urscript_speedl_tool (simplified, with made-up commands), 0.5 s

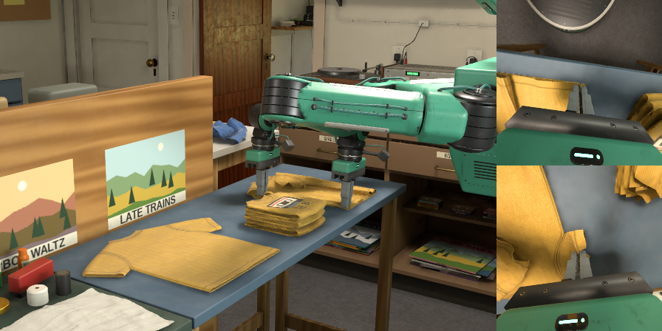R 44 555 1847, -2 100 -4, -55 -5 -83, 5. L 270 563 1763, -4 100 -4, -56 -6 -82, 3. Base. Camera 579, 0 25 97, 100 -1 0

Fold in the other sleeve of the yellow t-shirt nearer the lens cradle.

right: speedl(in_tool([0.002, -0.044, -0.057, -0.24, -0.01, 0.00]), a=5)
right: rq_move(240)
left: speedl(in_tool([0.000, -0.014, -0.021, -0.24, 0.00, 0.00]), a=5)
left: rq_move(242)
set_base([0.000, 0.000, 0.000])
